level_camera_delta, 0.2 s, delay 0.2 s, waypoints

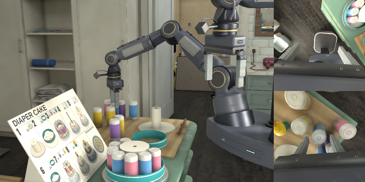R -120 466 1734, 0 100 0, -35 0 94, 59. L 233 200 969, 0 100 0, -50 0 87, 110. Base. Camera 576, 0 23 97, 100 2 0

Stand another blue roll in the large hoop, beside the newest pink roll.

R500512498500500500475 L500500499500500500500 B500500500
